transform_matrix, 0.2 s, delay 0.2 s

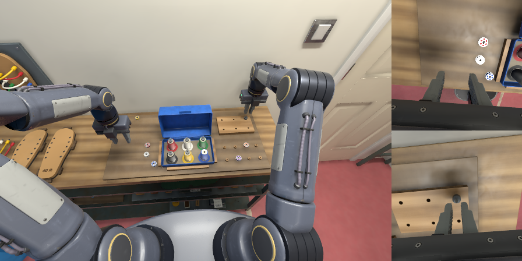R 611 -304 88, 0 0 -100, 0 -100 0, 14. L 442 258 144, 0 0 -100, 0 -100 0, 40. Base. Head -4 53. Camera 47 -5 716, 59 -4 -80, -7 -100 0
right matrix: 1.000 -0.004 0.002 0.611 -0.004 -1.000 -0.001 -0.304 0.002 0.001 -1.000 0.088; gripper: 0.014
left matrix: 1.000 -0.004 -0.001 0.442 -0.004 -1.000 0.001 0.258 -0.001 -0.001 -1.000 0.144; gripper: 0.040
base: 0.000 0.000 0.000
head: -0.071 0.932

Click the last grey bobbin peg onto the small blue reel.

right matrix: 1.000 -0.005 -0.001 0.610 -0.005 -1.000 0.000 -0.304 -0.001 0.000 -1.000 0.051
left matrix: 1.000 -0.004 -0.001 0.443 -0.004 -1.000 0.001 0.258 -0.001 -0.001 -1.000 0.144
head: -0.068 0.930
